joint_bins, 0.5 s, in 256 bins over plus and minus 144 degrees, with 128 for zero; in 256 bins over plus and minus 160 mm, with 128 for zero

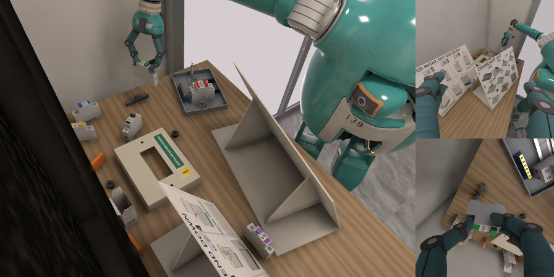R joints -45 60 71 106 -93 92 63, 161 -664 167, 28 -5 -96, -7 99 -8, 32, tips 0 -25 145, 12 16 144, -12 30 147. L joints 69 50 -4 93 -60 91 -123, 452 117 412, -9 -91 -40, -100 10 0, 126, tips 0 75 145, 12 -74 147, -12 -74 147. Torso joints 468. Base. Camera 797 -256 739, -60 -17 -78, -36 93 7

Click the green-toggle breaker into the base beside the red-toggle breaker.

124 114 136 141 139 137 99 34 128 128 128 128 128 128 128 128 128 128 128 128 128 128 128 128 255 128 128 128 128 128 128 128 128 128 128 128 128 128
